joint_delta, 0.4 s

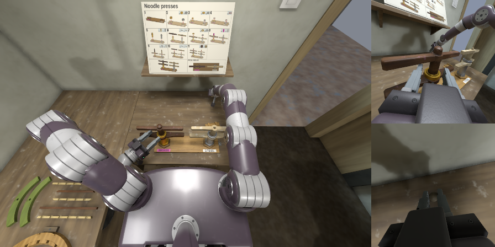R joints 2 79 -9 60 -4 8 4, 752 -209 43, 65 -3 -76, -3 -100 1, 23. L joints 54 35 49 125 -94 -86 -29, 318 166 165, 75 -66 -3, -66 -75 1, 52. Torso joints 652. Base. Head 0 57. Camera 13 1 755, 54 0 -84, 0 -100 0

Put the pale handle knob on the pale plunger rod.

R494233841480136464895490 B500500500 E499500
